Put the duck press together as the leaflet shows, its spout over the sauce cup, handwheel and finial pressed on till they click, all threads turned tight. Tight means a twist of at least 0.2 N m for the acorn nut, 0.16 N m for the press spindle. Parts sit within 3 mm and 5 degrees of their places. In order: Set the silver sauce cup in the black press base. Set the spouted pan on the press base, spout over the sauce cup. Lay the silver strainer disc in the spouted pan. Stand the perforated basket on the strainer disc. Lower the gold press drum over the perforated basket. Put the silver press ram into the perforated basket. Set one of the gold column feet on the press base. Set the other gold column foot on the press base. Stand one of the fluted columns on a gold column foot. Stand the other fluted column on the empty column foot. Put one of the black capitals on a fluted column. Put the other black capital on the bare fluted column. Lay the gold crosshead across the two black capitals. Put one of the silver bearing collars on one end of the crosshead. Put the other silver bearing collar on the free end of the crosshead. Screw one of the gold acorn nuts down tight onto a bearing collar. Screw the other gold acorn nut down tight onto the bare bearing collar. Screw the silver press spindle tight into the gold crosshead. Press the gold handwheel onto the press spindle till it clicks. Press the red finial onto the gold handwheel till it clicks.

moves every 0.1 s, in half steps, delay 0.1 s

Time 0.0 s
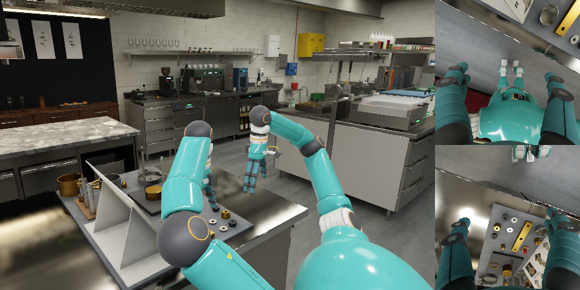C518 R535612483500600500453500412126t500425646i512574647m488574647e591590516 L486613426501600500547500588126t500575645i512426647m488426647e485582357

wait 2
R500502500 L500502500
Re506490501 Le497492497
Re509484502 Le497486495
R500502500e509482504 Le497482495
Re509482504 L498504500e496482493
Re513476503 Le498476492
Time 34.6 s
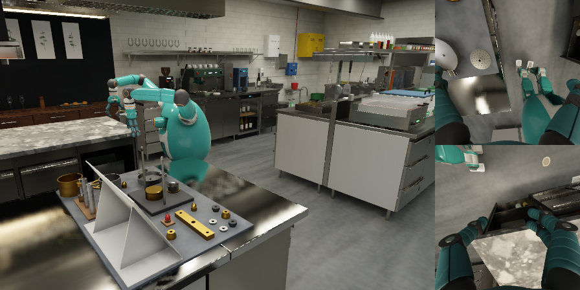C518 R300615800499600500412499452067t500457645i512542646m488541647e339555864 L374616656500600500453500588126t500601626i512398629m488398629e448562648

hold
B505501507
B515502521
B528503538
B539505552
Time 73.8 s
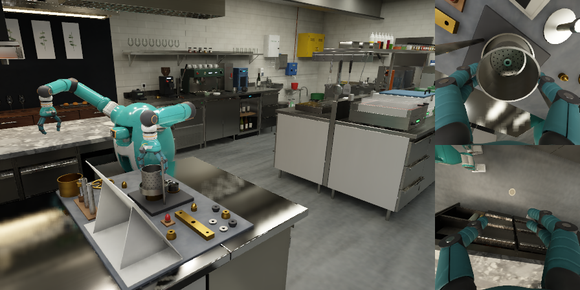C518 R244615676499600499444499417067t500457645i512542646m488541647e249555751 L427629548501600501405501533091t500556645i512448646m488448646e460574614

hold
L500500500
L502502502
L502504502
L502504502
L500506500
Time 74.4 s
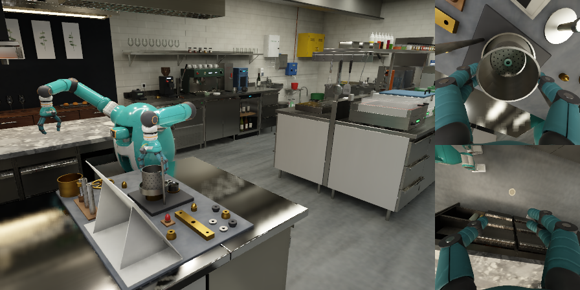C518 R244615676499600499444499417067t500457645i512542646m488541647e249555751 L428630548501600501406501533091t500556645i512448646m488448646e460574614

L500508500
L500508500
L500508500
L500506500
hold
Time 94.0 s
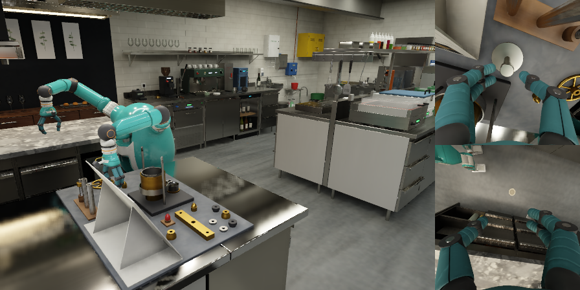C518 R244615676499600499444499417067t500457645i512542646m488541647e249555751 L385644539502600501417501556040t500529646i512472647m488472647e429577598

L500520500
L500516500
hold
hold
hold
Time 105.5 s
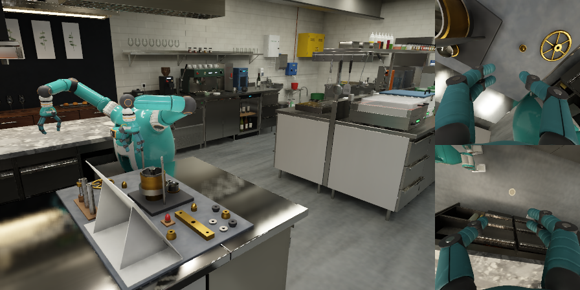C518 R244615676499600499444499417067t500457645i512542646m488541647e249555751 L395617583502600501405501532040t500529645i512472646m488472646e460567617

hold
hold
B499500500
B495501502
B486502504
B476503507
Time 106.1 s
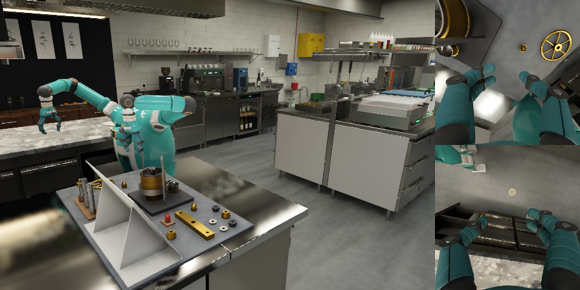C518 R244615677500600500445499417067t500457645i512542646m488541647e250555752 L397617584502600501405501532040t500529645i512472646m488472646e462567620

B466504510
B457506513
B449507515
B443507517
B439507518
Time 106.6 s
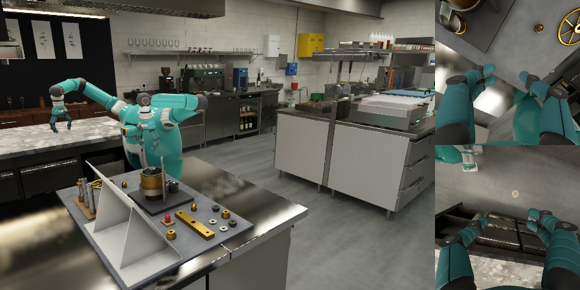C518 R261615688500600500448499414067t500457645i512542646m488541647e265555764 L417617602502600501404501528040t500529645i512472646m488472646e483567643

B435507519
B433508520
B433508520
B434508520
B437508519
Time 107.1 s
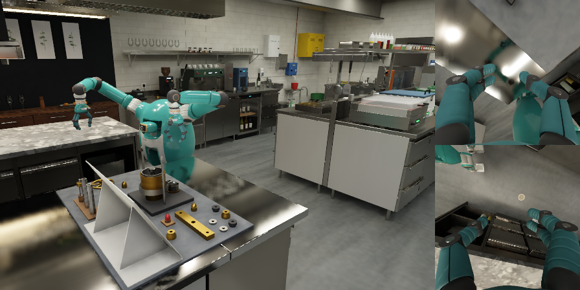C518 R287615708499600499455499411067t500457645i512542646m488541647e285555784 L449617634501600501402501521040t500529645i512472646m488472646e511567680

B441507518
B447506516
B454506514
B462505511
B471504508
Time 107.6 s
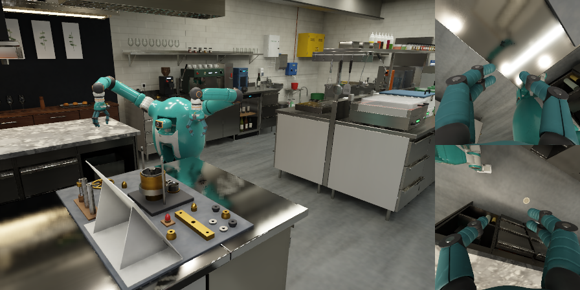C518 R307615726499600499460499408067t500457645i512542646m488541647e299555800 L473617662501600501401501515040t500529645i512472646m488472646e531567709

B481502506
B491501503
B498502503
B500505506
B500509512
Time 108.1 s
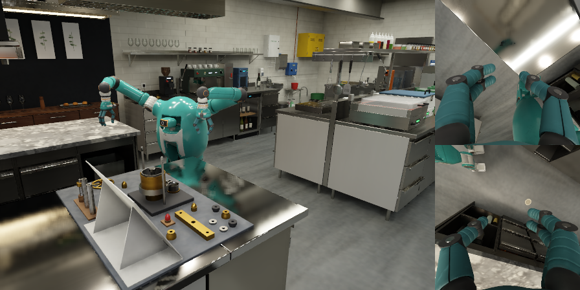C518 R311615729500600499462499407067t500457645i512542646m488541647e302555802 L479617668501600501401501513040t500529645i512472646m488472646e536567715

B499513517
B498518523
B497522528
B497525533
B497527537
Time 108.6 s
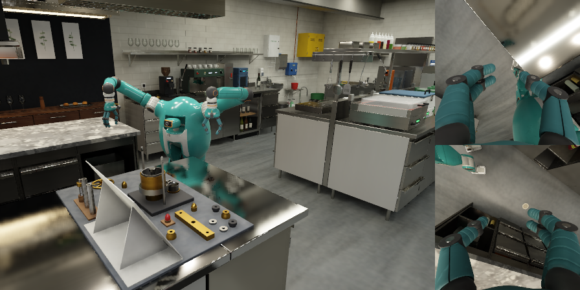C518 R326615717500600499470499405067t500457645i512542646m488541647e311555788 L497617670501600501400501505040t500529645i512472646m488472646e552567722

B496530540
B496533543
B496535546
B496536549
B496537550
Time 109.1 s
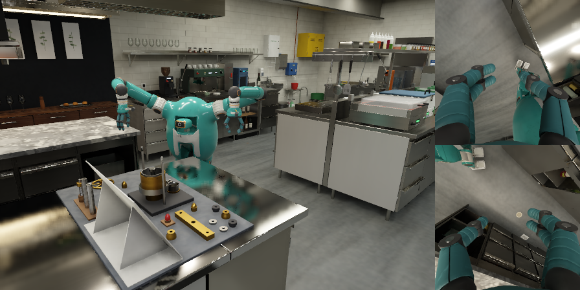C518 R356615697500600499486499401067t500457645i512542646m488541647e331555764 L533617679501600501401501488040t500529645i512472646m488472646e579567740

B496538550
B495538550
B495537550
B496536548
B496535546
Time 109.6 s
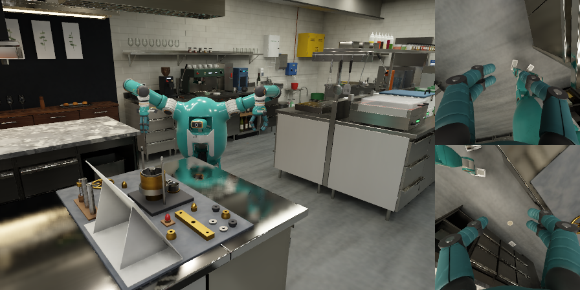C518 R395615681500600499505499400067t500457645i512542646m488541647e357555742 L572617697500600502405501470040t500529645i512472646m488472646e606567765

L498500498 B497533544
B497530541
B497528537
B497525532
B498521527
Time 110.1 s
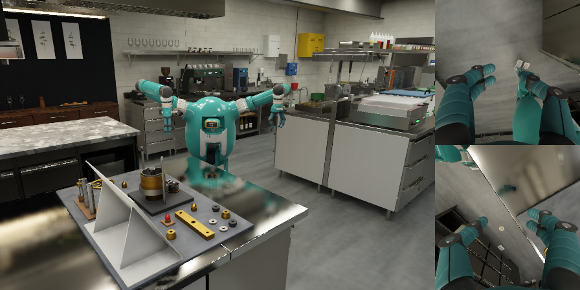C518 R428615673500600499520499402067t500457645i512542646m488541647e381555728 L601617716500600502411501455040t500529645i512472646m488472646e623567788

B499517523
B499513518
B499509512
B500504506
B503502502
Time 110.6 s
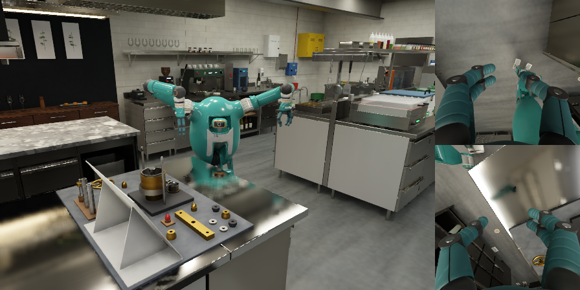C518 R444615671500600499527499404067t500457645i512542646m488541647e390555723 L613617726500600502414501449040t500529645i512472646m488472646e629567797

B513504500
B528507500
B541511501
B551514501
B556516501
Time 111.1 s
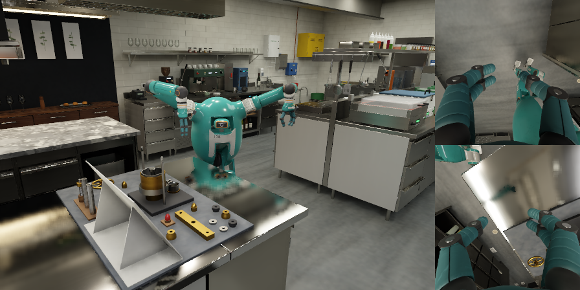C518 R450615660500600499527499404067t500457645i512542646m488541647e399555708 L619617715500600502414501449040t500529645i512472646m488472646e637567783

B557516501
B554514501
B547512501
B535510501
B522506501
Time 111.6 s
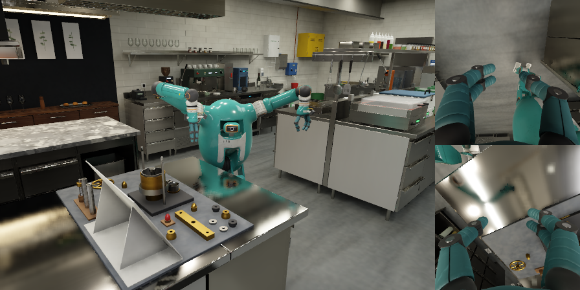C518 R466615633500600499527499404067t500457645i512542646m488541647e413555684 L635617688500600502414501449040t500529645i512472646m488472646e651567759

L498496509498500500500
hold
hold
L498500502
hold
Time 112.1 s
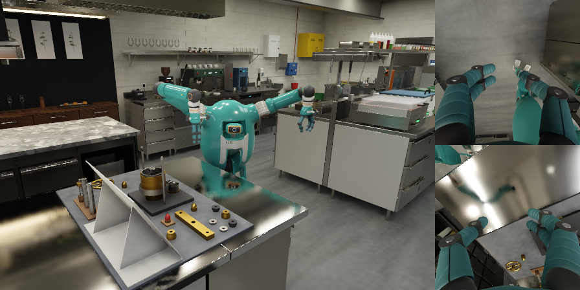C518 R467615631500600499528499404067t500457645i512542646m488541647e414555682 L636616687500600501414501449040t500529645i512472646m488472646e652567758

hold
hold
hold
hold
hold
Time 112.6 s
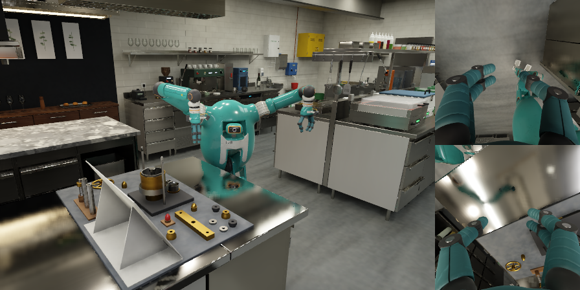C518 R468615631500600499528499404067t500457645i512542646m488541647e414555682 L637617687500600501414501449040t500529645i512472646m488472646e652567758

hold
B506502500
B515504500
B525507500
B534510501
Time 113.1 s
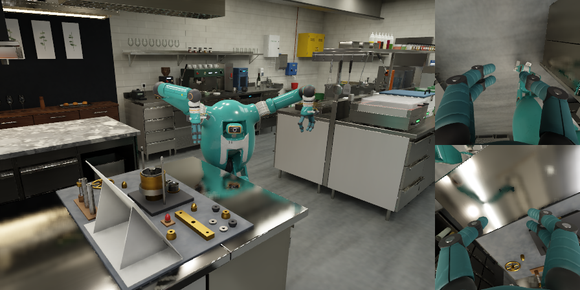C518 R469615628500600499528499404067t500457645i512542646m488541647e417555677 L638616684500600501414501449040t500529645i512472646m488472646e655567753

B543512501
B550514501
B556515500
B561517500
B564518501
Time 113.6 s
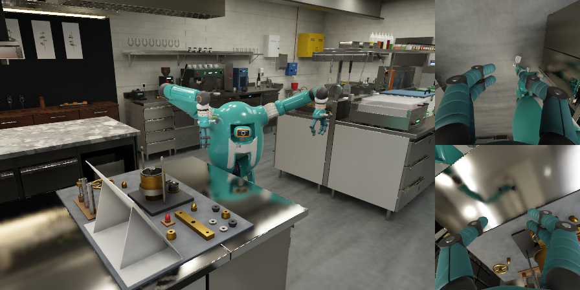C518 R484615604500600499528499404067t500457645i512542646m488541647e432555652 L653617660500600501414501448040t500529645i512472646m488472646e670567728

B565518501
B565518501
B563518501
B560517501
B555515500
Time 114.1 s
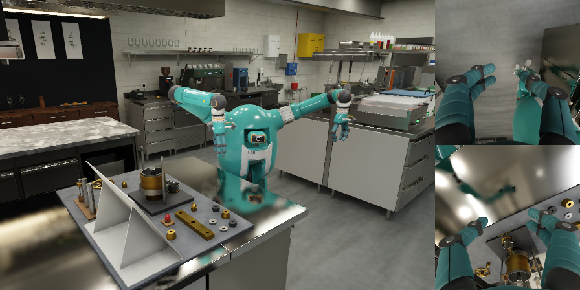C518 R503615572500600499528499404067t500457645i512542646m488541647e451555621 L672617629500600501415501448040t500529645i512472646m488472646e689567698

B549514500
B542512501
B534510501
B525507500
B515504500
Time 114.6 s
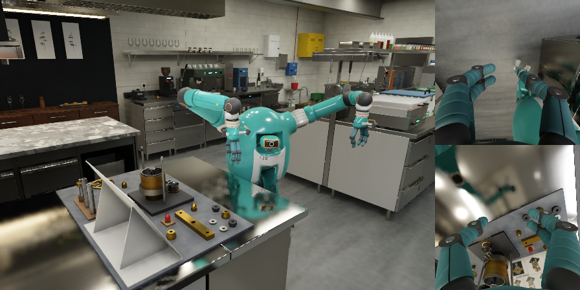C518 R516615551500600499528499404067t500457645i512542646m488541647e463555601 L685617608500600502415501448040t500529645i512472646m488472646e700567679

hold
hold
hold
hold
hold
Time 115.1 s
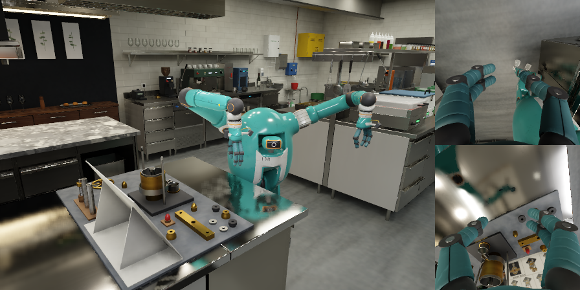C518 R517615549500600499528499404067t500457645i512542646m488541647e463555600 L685617607500600501415501448040t500529645i512472646m488472646e701567678

hold
hold
hold
hold
hold
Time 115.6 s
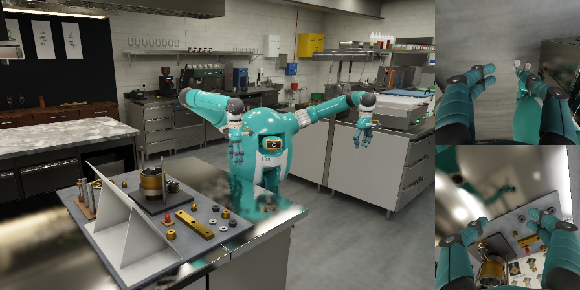C518 R517615549500600499528499404067t500457645i512542646m488541647e463555600 L686617606500600501415501448040t500529645i512472646m488472646e701567678

R497510486t500505500i500495500m500495500
R491520471500502500500i500490500
R488530454500508500500t500505500i500495500m500495500
R483536442500514500500t500505500i500495500m500495500
R481544435500518500500t500505500i500496500m500495500
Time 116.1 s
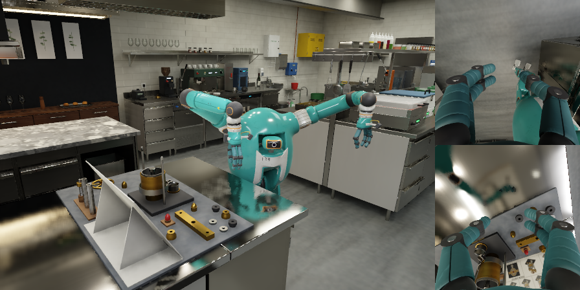C518 R515620541500600499524499403057t500462645i512535647m488537647e466557596 L686617606500600501415501448040t500529645i512472646m488472646e701567678

R481548433500520500500t500505500m500495500
R483552432498522500500t500507499i500494499m500494499e532516462
R481554435498522500500t500502500i500499500m500498500e531518464
R483558440498520500500e531524462
R484564446500520500500t500498501
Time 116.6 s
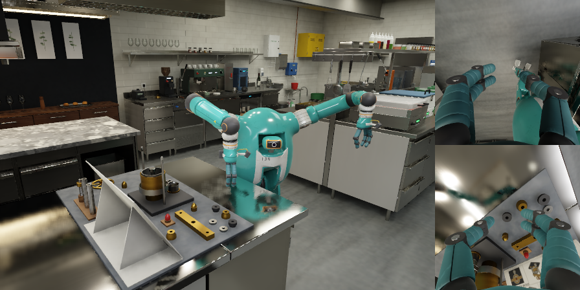C518 R510633523500600500505500400044t500469645i512530646m488531646e475562585 L686617606500600501415501448040t500529645i512472646m488472646e701567678

R488556458498518500500
R492550473498514500500
R497540486e501526487
R499528496e494522493
R500516500
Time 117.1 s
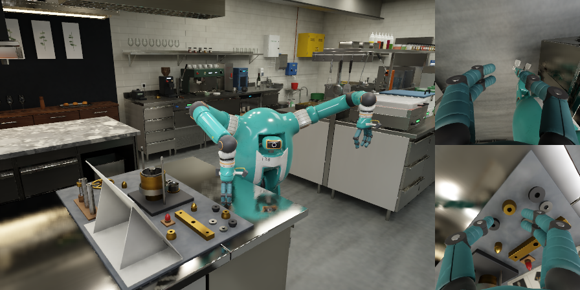C518 R508647515500600500493500400047t500467646i512531647m488531647e477570580 L686617606500600501415501448040t500529645i512472646m488472646e701567678

hold
hold
hold
R498510498
R497522497
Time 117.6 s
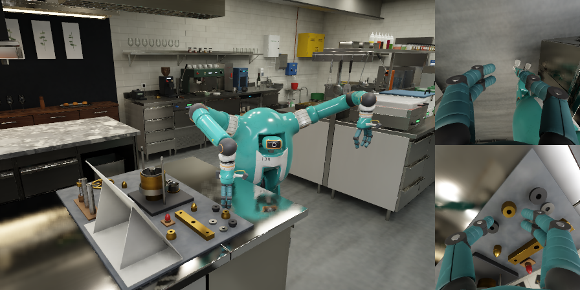C518 R508649515499600499493499400047t500467646i512531647m488531647e477570580 L686617606500600501415501448040t500529645i512472646m488472646e701567678

R497534497
R497540497
R498540498
R500536500500500500500
R500530502
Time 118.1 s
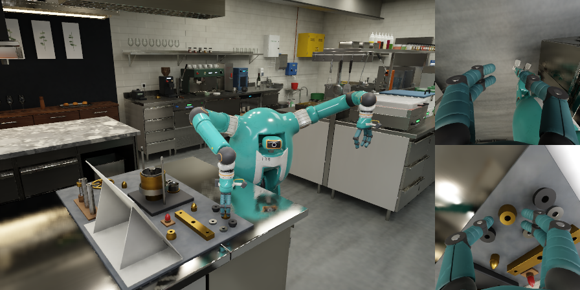C518 R507660514499600500493500400047t500467646i512531647m488531647e478575577 L686617606500600501415501448040t500529645i512472646m488472646e701567678

R500522500
hold
R500502500
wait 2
Rt500505500i500495500m500495500
hold
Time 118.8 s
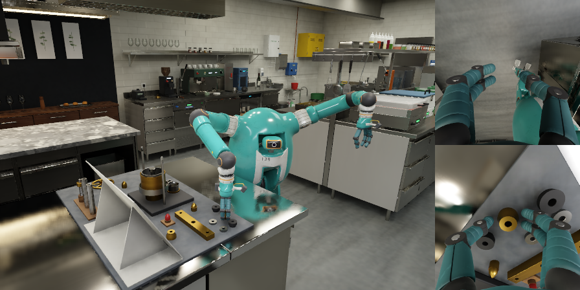C518 R507662514499600499493499400045t500468646i512531647m488531647e478577577 L686617606500600501415501448040t500529645i512472646m488472646e701567678

Rt500505500i500495500m500495500
Rt500506500i500495500m500495500
Rt500506500i500495500m500495500
Rt500506500i500495500m500495500
Rt500500499i500495500m500495500
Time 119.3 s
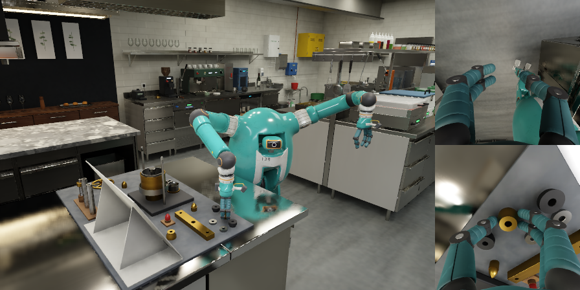C518 R507662514499600499493499400032t500475646i512524647m488524647e478577577 L686617606500600501415501448040t500529645i512472646m488472646e701567678

Rt500504499i500498500m500498500
Rt500511496i500493498m500494498
Rt500518494i500489496m500490496
Rt500520493i500487496m500488496
Ri500487496m500487496
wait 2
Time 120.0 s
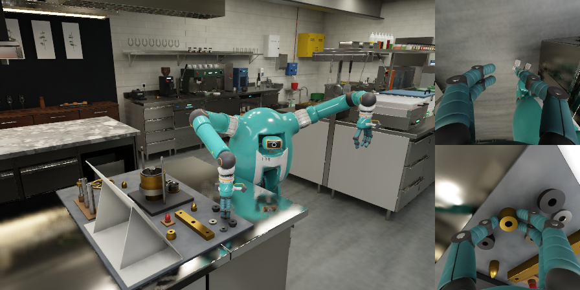C518 R507662514499600499493499400028t500477645i512522647m488522646e478577577 L686617606500600501415501448040t500529645i512472646m488472646e701567678

R500486500
R500470500
R492450502500504500500e496474511
R481434506500508500500
R466416512500510500500
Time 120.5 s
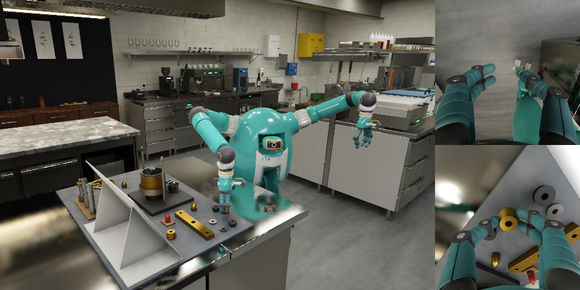C518 R505652515499600499490499400028t500477645i512522647m488522646e476572580 L686617606500600501415501448040t500529645i512472646m488472646e701567678

R452410515500512502500
R444410517500514502500
R440414517500514500500e469470538
R437416520502514500500
R433418521502514502500
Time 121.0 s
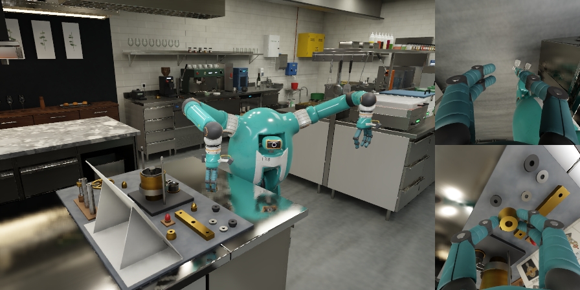C518 R490628520500600500478500402028t500477645i512522647m488522646e467564590 L686617606500600502415501448040t500529645i512472646m488472646e701567678

R429420520500514502500
R426424519500514500500
R424428519500514500500
R422430519500516502500
R420434520500518502500e488488521
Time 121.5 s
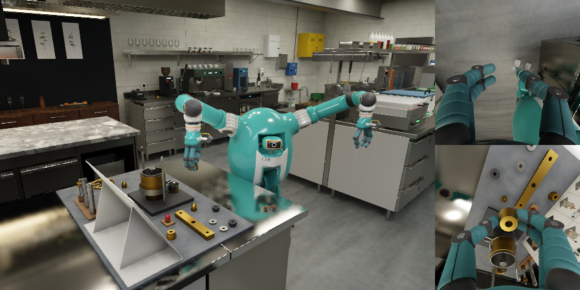C518 R470608525500600500465500406028t500477645i512522647m488522646e460562598 L686617606500600501415501448040t500529645i512472646m488472646e701567678

R417438521500518502500e495488515
R414446519500520502500e498492509
R413458515500520502500e500496502
R421476512500520502500e502500498
R434492509500518500500e501504496
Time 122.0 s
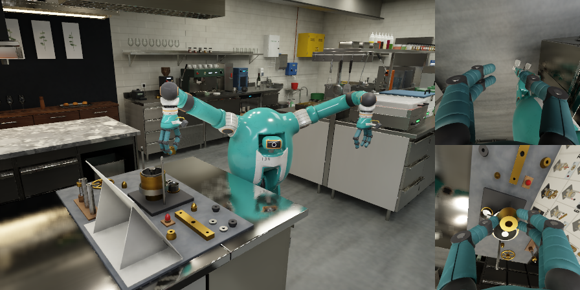C518 R447596530499600500448499414028t500477645i512522647m488522646e459560600 L686617606500600501415501448040t500529645i512472646m488472646e701567678

R458508505
R478516503500504502500
R490512500
Rt500517494i500486495
hold
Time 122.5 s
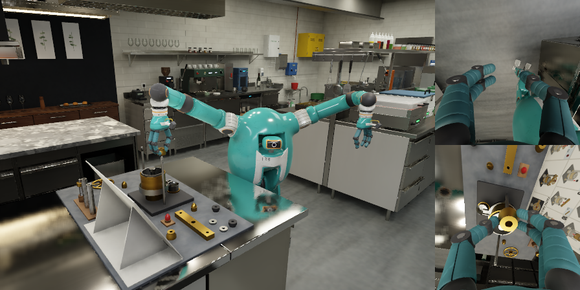C518 R441598531499600500444499417028t500477645i512522647m488522646e458562600 L686617606500600501415501448040t500529645i512472646m488472646e701567678

hold
R503502503
R503506505
R501510504
R500510502
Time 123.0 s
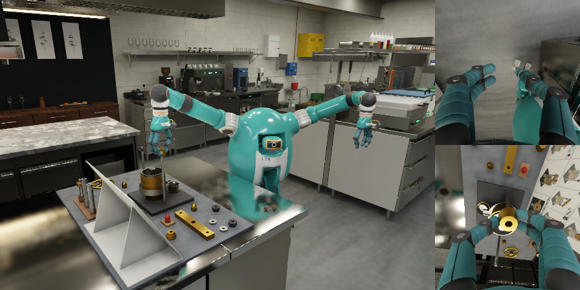C518 R441600532499600500444499417028t500477645i512522646m488522646e457562601 L686617606500600501415501448040t500529645i512472646m488472646e701567678

R502510502
R500508500
R500508500
R500508500
hold
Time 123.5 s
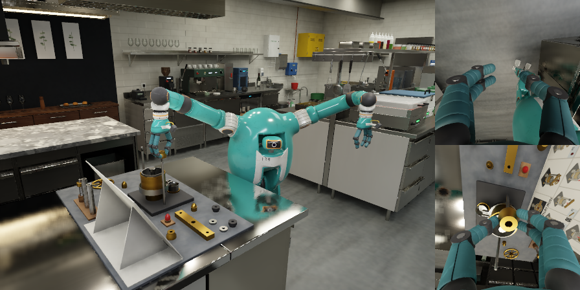C518 R441603532499600500444499417028t500477645i512522646m488522646e456563602 L686617606500600501415501448040t500529645i512472646m488472646e701567678

R500500500
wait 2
R500508500
R500518500
R500520502
R500516502
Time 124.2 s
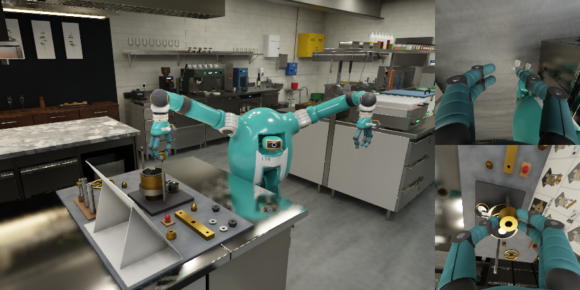C518 R441605532499600500444499417028t500477645i512522646m488522646e454565603 L686617606500600501415501448040t500529645i512472646m488472646e701567678

R500512500
R500510500
R500506500
hold
hold
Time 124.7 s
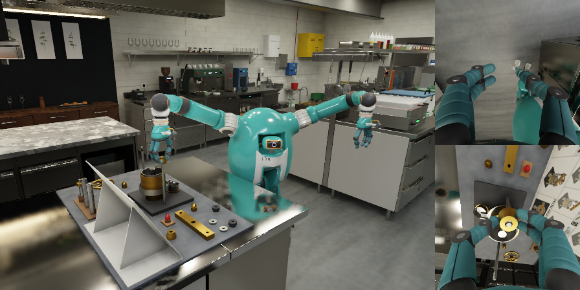C518 R441608532499600500444499417028t500477645i512522646m488522646e453565603 L686617606500600501415501448040t500529645i512472646m488472646e701567678

hold
R504514499509500512500
R505530497518500527500
R507536494522500532500
R507534496521500530500
R507534496521500530500
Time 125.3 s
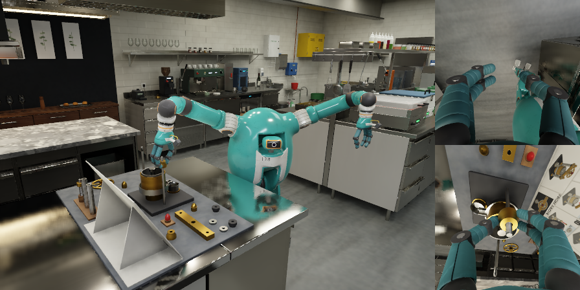C518 R441614531481597512444500417027t500477645i512522646m488520646e459565597 L686617606500600502415501448040t500529645i512472646m488472646e701567678

R505538497519500531500
R503548497513500520500t500513496i500486495m500488496
R502560500
R500576502e485532495
R500586502
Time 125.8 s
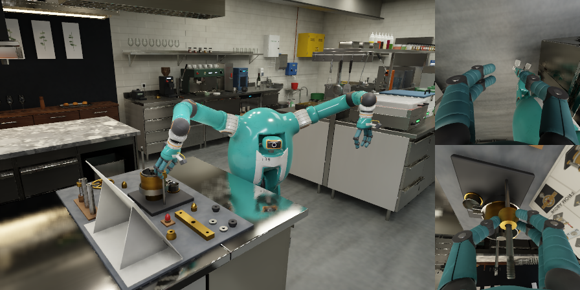C518 R442627531464590523444499417024t500480645i512521646m488521646e462570591 L686617606500600501415501448040t500529645i512472646m488472646e701567678

R500590502
R500588502
R500576502
R500558502
R500538502
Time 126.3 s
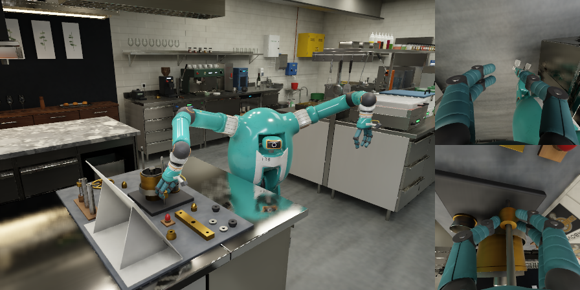C518 R442650531464590523444499417024t500480645i512521645m488521646e461578588 L686617606500600501415501448040t500529645i512472646m488472646e701567678

R500524502
R500516502
R500510502
R500506502
hold
